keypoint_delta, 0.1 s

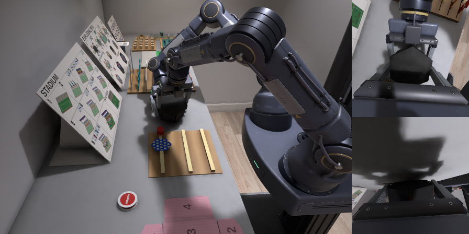R -14 541 823, 27 56 -79, 95 0 32, 110. L -6 483 805, -11 94 32, 95 0 32, 102. Base. Camera 567, 1 57 82, 100 -1 0

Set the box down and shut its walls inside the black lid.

R490475529 L500501501495501498505501501 B500500500
